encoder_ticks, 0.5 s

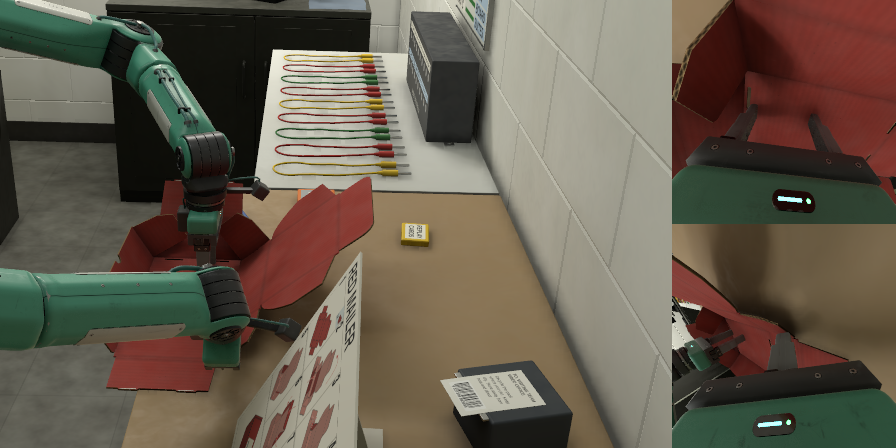R joints 67 43 -91 81 -62 49 -161, 636 -152 34, 0 68 -73, 0 -73 -68, 0. L joints 69 29 -92 92 71 -79 65, 579 102 15, 0 0 -100, -1 -100 0, 76. Torso joints 710. Base. Camera 736 -1267 773, 4 90 -44, 100 -2 4
2812,2532,1018,2968,1342,2606,211,0,2834,2373,1005,3092,2855,1149,2785,76,710,0,0,2048

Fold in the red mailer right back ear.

2813,2530,1017,2965,1340,2606,213,0,2825,2409,997,3100,2849,1164,2767,75,710,0,0,2048
